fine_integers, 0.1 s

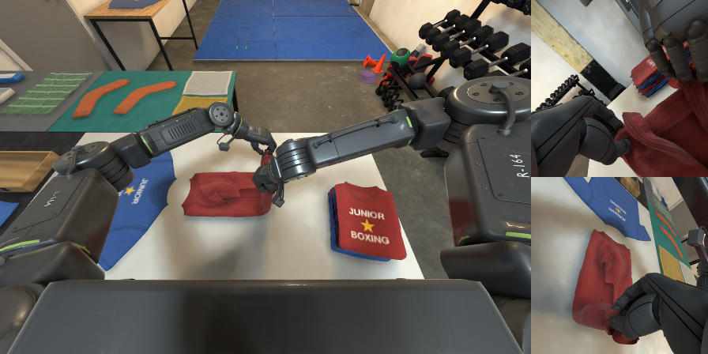R 381 -8 153, 0 -21 -98, 50 85 -18, 0, tips 13 35 103, 17 48 105, 4 47 105, -11 43 102, -23 44 92. L 526 -4 152, 0 -24 -97, 0 97 -24, 3, tips 13 -33 103, 17 -49 105, 4 -49 104, -11 -46 103, -23 -46 92. Base. Head 0 57. Camera 125 0 621, 55 0 -84, 0 -100 0
38101,-798,15296,8002,29687,-3106,0,1313,3512,10316,1712,4776,10516,352,4739,10462,-1085,4291,10205,-2312,4448,9178,52560,-413,15235,-42,31175,-3853,346,1330,-3315,10292,1709,-4915,10497,373,-4925,10442,-1079,-4559,10273,-2303,-4612,9172,0,0,0,-14,9905

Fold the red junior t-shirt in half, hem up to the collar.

38026,138,16225,7982,29564,-3255,51,1425,4318,10013,1687,4201,10319,399,4544,10371,-1085,4283,10205,-2304,4444,9179,52589,507,16196,-43,31133,-4271,0,1350,-4027,10041,1688,-4313,10298,377,-4829,10427,-1073,-4510,10257,-2296,-4608,9173,-7,-1,-1,-19,9904
